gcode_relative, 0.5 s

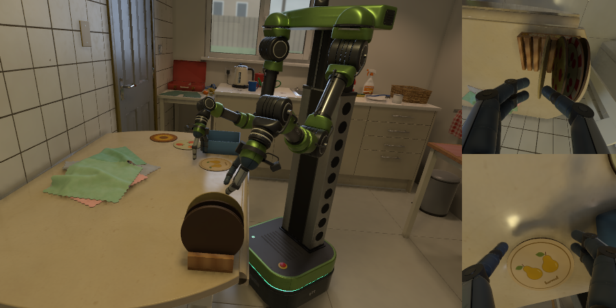R 483 -225 825, -1 -1 -100, -75 -66 1, 100, tips 0 -59 146, 12 58 146, -12 59 146. L 694 395 980, 29 -33 -90, 60 79 -9, 19, tips 0 13 146, 12 -23 147, -12 -23 146. Base. Camera 1073 967 1342, -51 -78 -36, -85 52 6

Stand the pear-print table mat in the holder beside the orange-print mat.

T1 G91 G1 X-1.6 Y1.7 Z-9.2 A-0.2 B0.1 C0.0 S100.1
T2 G91 G1 X-9.4 Y-32.6 Z-20.6 A-5.2 B-1.2 C0.3 S18.5
